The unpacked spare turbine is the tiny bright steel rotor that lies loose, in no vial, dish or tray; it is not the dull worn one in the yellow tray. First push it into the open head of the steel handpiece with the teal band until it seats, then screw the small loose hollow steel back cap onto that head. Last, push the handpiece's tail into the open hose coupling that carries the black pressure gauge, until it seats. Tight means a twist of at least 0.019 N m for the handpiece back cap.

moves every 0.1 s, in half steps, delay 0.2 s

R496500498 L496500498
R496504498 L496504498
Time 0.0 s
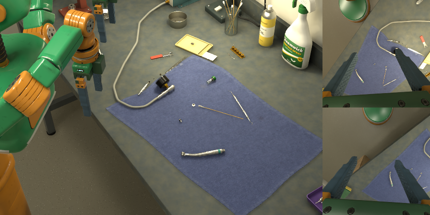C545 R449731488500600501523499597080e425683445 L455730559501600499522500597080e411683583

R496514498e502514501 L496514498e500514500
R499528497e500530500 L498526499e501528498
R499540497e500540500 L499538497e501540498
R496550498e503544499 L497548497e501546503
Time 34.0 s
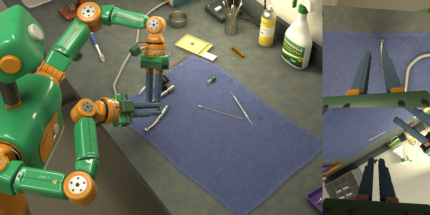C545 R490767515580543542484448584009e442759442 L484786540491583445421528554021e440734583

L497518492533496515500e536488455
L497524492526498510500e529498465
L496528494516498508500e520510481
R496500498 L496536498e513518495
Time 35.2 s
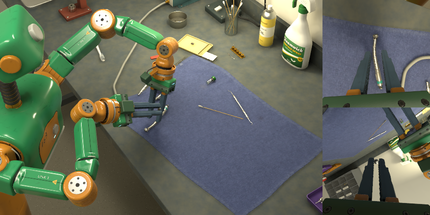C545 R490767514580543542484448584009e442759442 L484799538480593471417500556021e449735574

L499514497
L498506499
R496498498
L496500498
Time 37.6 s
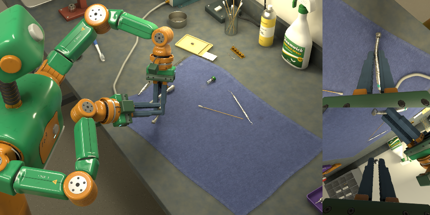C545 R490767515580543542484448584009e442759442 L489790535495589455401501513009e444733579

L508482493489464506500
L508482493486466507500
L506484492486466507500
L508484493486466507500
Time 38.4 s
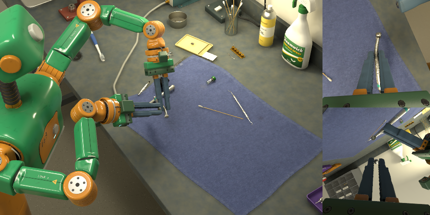C545 R490767515580543542484448584009e442759442 L493783532513579440408487463009e437734585

R521512512 L508482493482470510500
R523514513 L507484494482470510500
R523514513 L505486494485476509500
R519510511 L503488495489484506500
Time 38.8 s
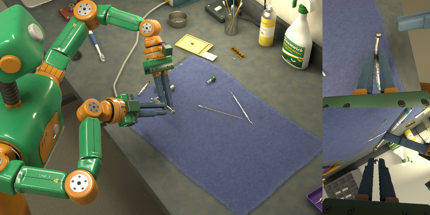C545 R495769517580543542484448584009e442760445 L496779531522571434420474446009e434736588

R511506505 L500494496494492504500
L496498498
hold
hold
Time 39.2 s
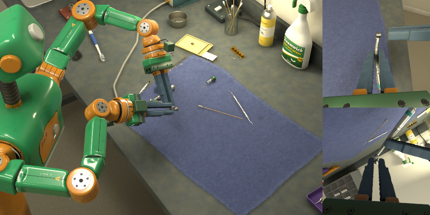C545 R498771519580543542484448584009e442761446 L496778530524568431425468442009e433736589

R500502500503502495500
R501506503505502489500
R500506504507502490500
R501504503504502491500
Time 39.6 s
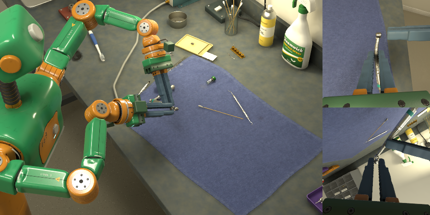C545 R499772519582538542483447583009e442763446 L496778531524568431425469442009e433736589

R501504503503500495500
R502502501
hold
R498500499
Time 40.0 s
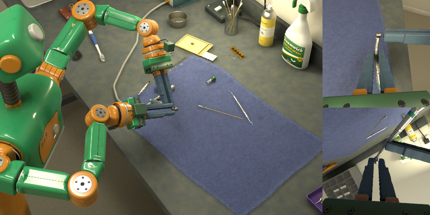C545 R500773520584535542481446582009e442765446 L496778531524569431425469442009e433736589

hold
hold
R499500497
R501502498
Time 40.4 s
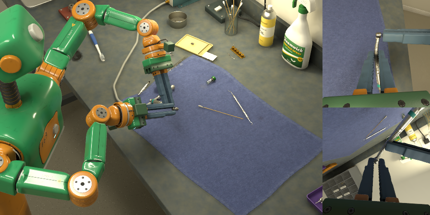C545 R500773520584535542481446582009e442765447 L496778531524569431425469442009e433736589

hold
R498500499
hold
hold
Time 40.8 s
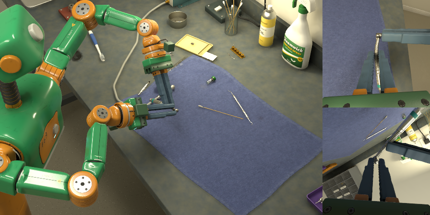C545 R500773520584535542481446582009e442765447 L496778531524569431425469442009e433736589

hold
R495498497
R493498497501500498500
R494502495503498497500
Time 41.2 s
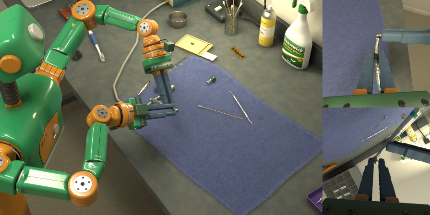C545 R500773520584535542481446582009e442765447 L496778531524568431425469442009e433736589

R496506494504496495500
hold
R498502499502498496500
hold
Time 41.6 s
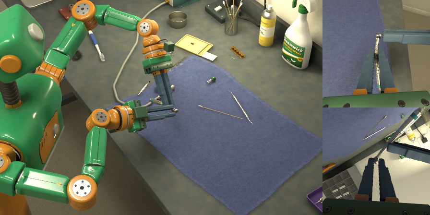C545 R500774519584532544478445580009e441767445 L496778530524569431425469442009e433736589

hold
hold
R499502497
R500502496
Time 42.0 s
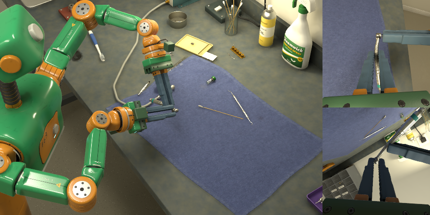C545 R500774520584531545477445580009e441767444 L496778531524568431425469442009e433736589

hold
hold
hold
hold
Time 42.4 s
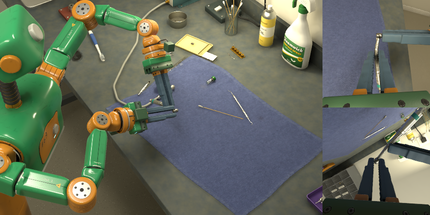C545 R500775519584531545477445580009e441768444 L496778530524569431425469442009e433736589

R496498498
hold
hold
hold
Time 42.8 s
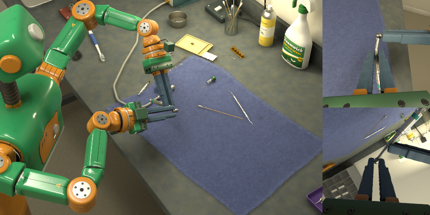C545 R500774520584531545477445580009e441767444 L496778530524569431425469442009e433736589

R497500501
hold
hold
hold
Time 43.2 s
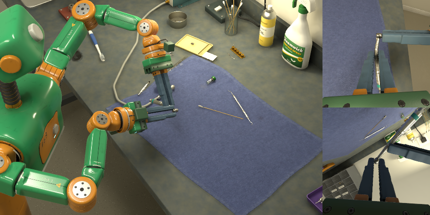C545 R500774520584531545478445580009e441767444 L496778531524569431425469442009e433736589

hold
hold
hold
hold
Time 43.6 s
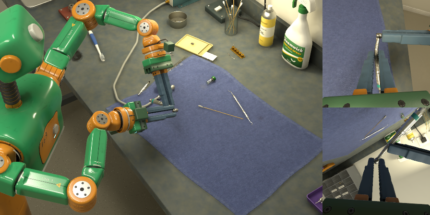C545 R500774520584531545478445580009e441767444 L496778531524569431425469442009e433736589

hold
R498498499
hold
R498500499
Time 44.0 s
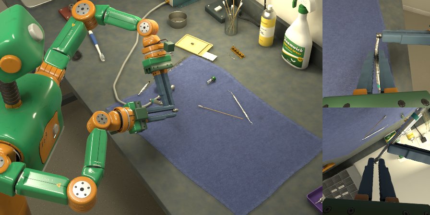C545 R500774520584531545478445580009e441767445 L496778531524569431425469442009e433736589

hold
hold
hold
hold
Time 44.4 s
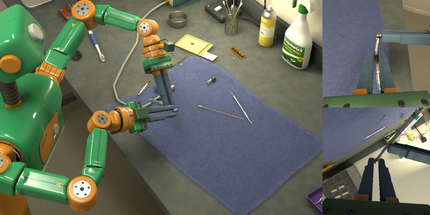C545 R500774520584531545478445580009e441767445 L496778531524569431425469442009e433736589

R497500501507502503500
R497498501538514522500
R498498499572526540500
R498498499589534550500e492540518
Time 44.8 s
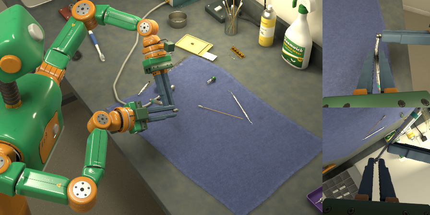C545 R500774520584531545485435574009e441769445 L496778531524569432425469442009e433736589

R496500498593534552500e496516509
R496500498593534552500e499502502
R496500498593534552500e501500503
R498498499593534552500e500502504
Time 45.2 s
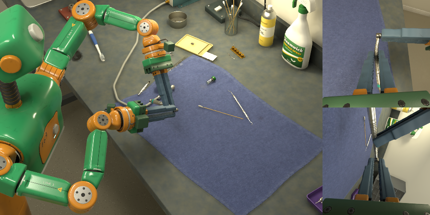C545 R500775520584531545527405516009e439775447 L496778531524569431425469442009e433736589

R498498499586532548500e500500504
R496498498555520530500
R496500498
R498500499504502502500
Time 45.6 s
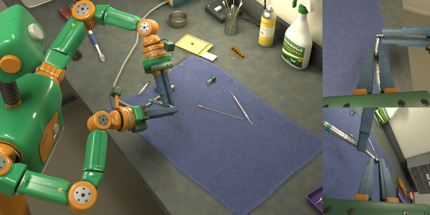C545 R500775520583532545552426456009e439775448 L496778531524568431425469442009e433736589

hold
hold
R496498498534512518500e503494499
R496498498569526536500e503494499
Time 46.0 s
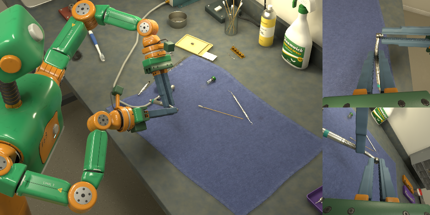C545 R500775520584532545552428455009e439776448 L496778531524569431425469442009e433736589

R496498498583532545500e502496501
R498498499584532547500e499502502
R498500499584530547500e498504504
R496500498585532546500e499504502
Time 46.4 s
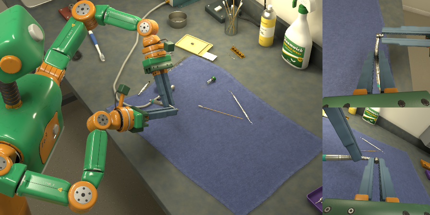C545 R500774520583532545550489414009e439775448 L496778531524568431425469442009e433737589

R496500498585532546500e499504502
R498498499584532547500e501500503
R498498499584532547500e501498503
R496498498585532546500e500500500
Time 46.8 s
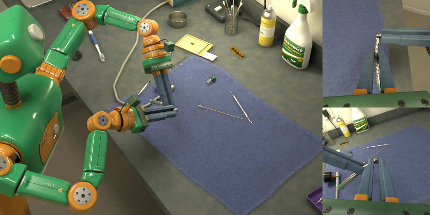C545 R500775520583532545526549417009e439776448 L496778531524568431425469442009e433737589

R496500498583532545500e500500500
R497500497582532547500e500500500
R499500497584532547500e500500500
R498500499578530545500e500500500
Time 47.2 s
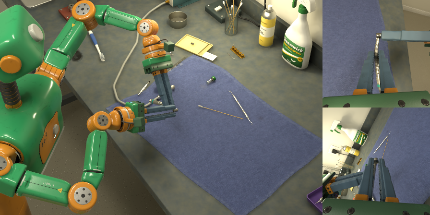C545 R500775520584532545487591461009e439776448 L496778530524569431425468442009e433736589

R496498498549518527500
R496498498517506510500
hold
R497500497500500500500
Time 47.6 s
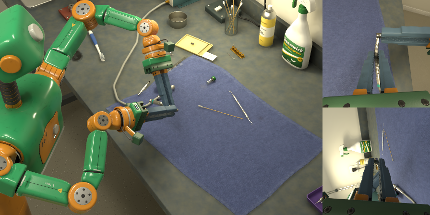C545 R500775520583532545465593500009e439776448 L496778531524568431425469442009e433736589

hold
hold
R496498498
hold
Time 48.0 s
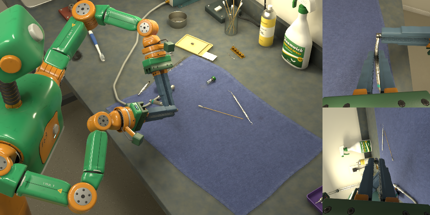C545 R500775520583532545464593500009e439776448 L496778530524569431425469442009e433736589

R495498497
hold
R495498496
hold
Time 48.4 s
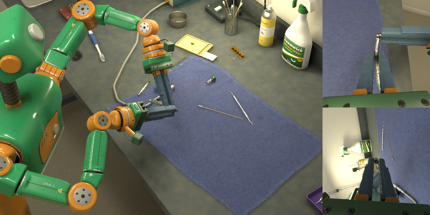C545 R500774520583532545464593500009e439776448 L496778530524568431425468442009e433736589

hold
hold
R496500498500500500508
hold
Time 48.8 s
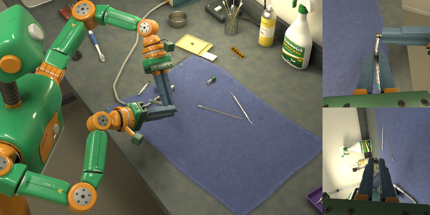C545 R500774520583532545464593500009e439776448 L496778530524568431425468442009e433737589

hold
hold
R498498499501500498500e504486495
R496494505503498493500e514448480
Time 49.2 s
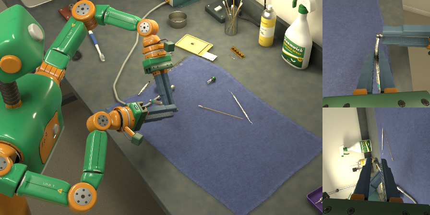C545 R500775520583532545464593500017e439776448 L496778531524569431425469442009e433736589

R497498503499496488500e517408464
R497506497466486473500e513384473
R498506490429478458500e504414486
R497504492411474450500e500452500
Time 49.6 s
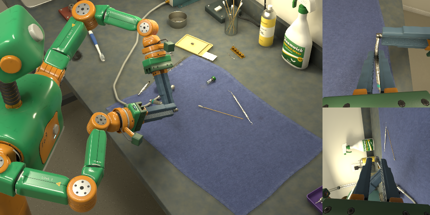C545 R500774520585526546480596483017e442760443 L496778530524569431425469442009e433737589

R496502498407470448500
R497500501407470448500
R496500498407472448500e493434519
R496502498407472448500
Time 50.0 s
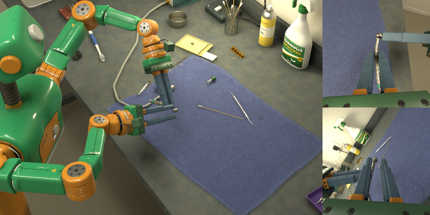C545 R500774520585526546517570430017e441749443 L496778531524569431425469442009e433737589

R496502498407470448500e486436526
R497500497407470448500e486450526
R497500497407470448500e492476516
R496500498407470448500e500498504
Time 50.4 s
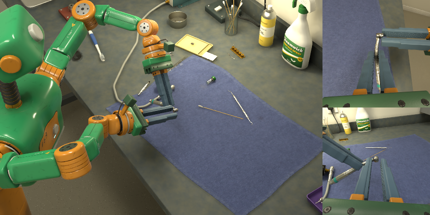C545 R500774520585526546548498412017e439736449 L496778531524569431425469442009e433737589

R498500499410472447500e503506499
R498498499410470447500e503508499
R496498498407470448500e503510495
R496498498408470447500e503510497
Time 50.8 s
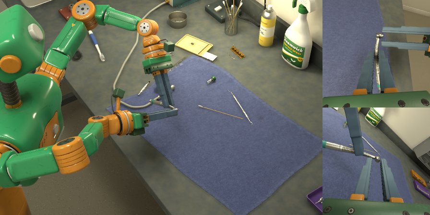C545 R500775520585526546549429450017e439736449 L496778530524569431425469442009e433737589

R496498498408470447500e504510495
R496500498406470446500e504512495
R496500498406470446500e503512497
R498500499407470448500e503510499
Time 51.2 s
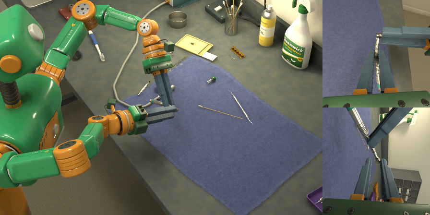C545 R500774520585526546519404519018e439738447 L496778531524569431425469442009e433736589

R498498499407472448500e503506499
R496498498408470447500e501502498
R496500498408470447500e501504498
R496500498408470447500e501504498
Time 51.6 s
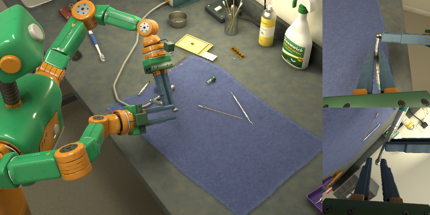C545 R500774520585526546477440576017e440739447 L496778531524568431425469442009e433736589

R497498497408470447500e500500504
R496498498406472446500e500496504
R498500499412474451500e499496506
R498500499446482469500
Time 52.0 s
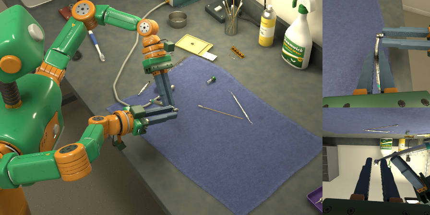C545 R500774520585526546449514585017e439739447 L496778530524569431425469442009e433736589

R496500498479494488500
hold
R496498498500500500500
hold
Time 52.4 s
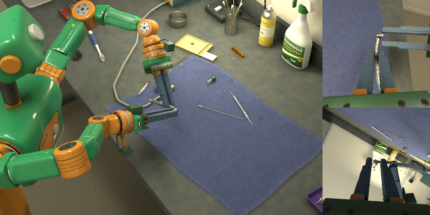C545 R500775520585526546447541574017e439737448 L496778531524569431425469442009e433737589

hold
R498498499
R498496499
R498496499
R498496499
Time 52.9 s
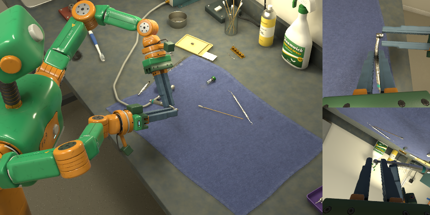C545 R500774520585526546447541574017e439737448 L496778531524569431425469442009e433737589

R499496497
hold
hold
hold
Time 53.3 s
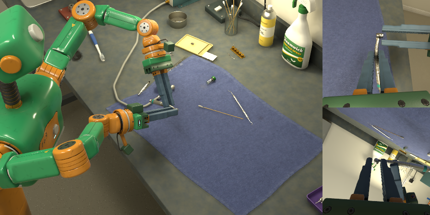C545 R500773520585526546447541574017e439737447 L496778531524569431425469442009e433737589

hold
R496500500500500500491
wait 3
R496498498500500500497
R496498498500500500506
R496498498507502503500
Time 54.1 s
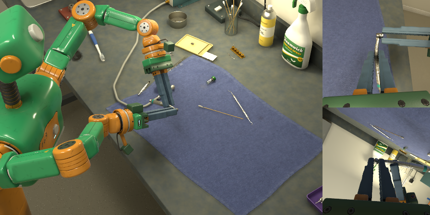C545 R500774520585527546447541574010e439737448 L496778531524569431425469442009e433737589

R496498498539512520500
R498498499574522541500
R498498499589528550500 L499498497
R496498498593528552500
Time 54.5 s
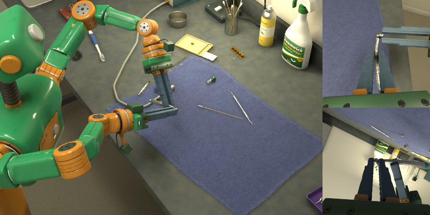C545 R500773520585526546449520583010e440742445 L496778531524568431425469442009e433737589

R496496498594528550500 L496498498
R496496498587526546500 L496498498
R496498498555516530500
R496500498519506511500
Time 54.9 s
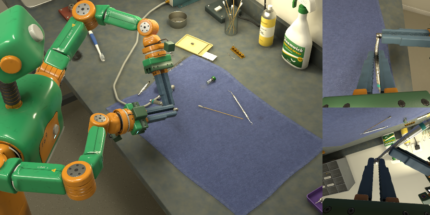C545 R500773520585526546473446580010e442757443 L496778531524569431425469442009e433736589

hold
hold
R498498499539512520500e499498502
R496498498577524542500e499498502 L496498498
